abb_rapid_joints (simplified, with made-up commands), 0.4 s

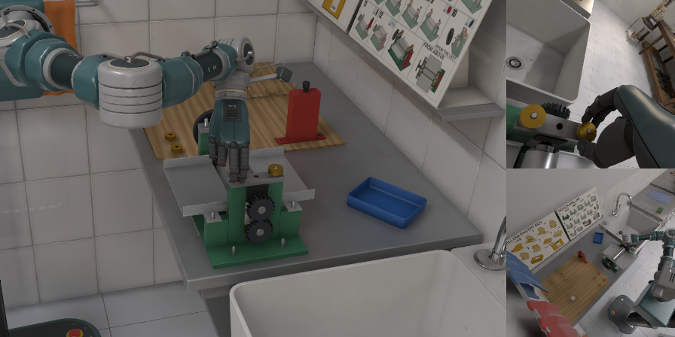R joints 114 69 -118 116 77 -114 150, 413 -374 1028, 0 0 -100, -30 -95 0, 20, tips 15 28 124, 24 64 125, 7 63 125, -10 40 63, -21 39 56. Torso joints 722. Base. Camera -12 -1479 1739, 33 79 -51, 93 -35 6
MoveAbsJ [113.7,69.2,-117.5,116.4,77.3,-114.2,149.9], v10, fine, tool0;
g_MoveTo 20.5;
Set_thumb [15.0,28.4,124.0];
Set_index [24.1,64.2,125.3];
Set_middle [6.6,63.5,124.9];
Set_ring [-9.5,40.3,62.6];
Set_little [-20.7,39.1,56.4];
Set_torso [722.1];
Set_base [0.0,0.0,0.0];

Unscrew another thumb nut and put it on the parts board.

MoveAbsJ [115.8,84.6,-116.4,130.1,56.2,-97.6,104.9], v200, fine, tool0;
g_MoveTo 5.6;
Set_thumb [18.0,55.5,113.5];
Set_index [21.5,49.0,120.4];
Set_middle [5.4,49.4,119.4];
Set_ring [-9.5,40.3,58.6];
Set_little [-20.7,39.5,53.7];
Set_base [-0.1,0.0,0.0];
